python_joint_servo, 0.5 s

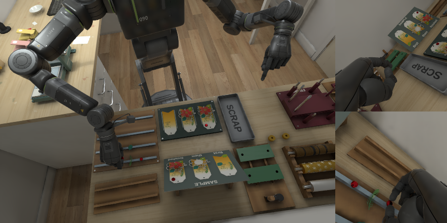R joints 73 55 -98 97 37 -52 74, 527 -296 34, 2 0 -100, 99 -16 2, 2, tips 17 33 106, 18 57 108, 6 43 69, -10 41 62, -21 39 56. L joints 1 38 31 114 74 -85 -32, 391 383 163, 23 -16 -96, -80 54 -28, 0, tips 33 -78 94, 29 -110 122, 6 -40 64, -10 -38 59, -22 -38 55. Torso joints 374. Base. Camera 786 -104 747, -50 6 -86, 28 96 -9
right.servo_j([1.273, 0.960, -1.709, 1.697, 0.653, -0.916, 1.295])
right.gripper.move(0.002)
right.move_thumb(0.017, 0.033, 0.106)
right.move_index(0.018, 0.057, 0.108)
right.move_middle(0.006, 0.043, 0.069)
right.move_ring(-0.010, 0.041, 0.062)
right.move_little(-0.021, 0.039, 0.056)
left.servo_j([0.013, 0.655, 0.541, 1.995, 1.299, -1.487, -0.566])
left.gripper.move(0.000)
left.move_thumb(0.033, -0.078, 0.094)
left.move_index(0.029, -0.110, 0.122)
left.move_middle(0.006, -0.040, 0.064)
left.move_ring(-0.010, -0.038, 0.059)
left.move_little(-0.022, -0.038, 0.055)
torso.move(0.374)
base.move(0.000, 0.000, 0.000)

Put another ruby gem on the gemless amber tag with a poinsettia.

right.servo_j([1.288, 0.737, -1.706, 1.816, 0.598, -1.198, 1.507])
right.gripper.move(0.000)
right.move_thumb(0.017, 0.034, 0.105)
right.move_index(0.019, 0.054, 0.107)
right.move_middle(0.006, 0.043, 0.070)
left.move_index(0.029, -0.109, 0.121)
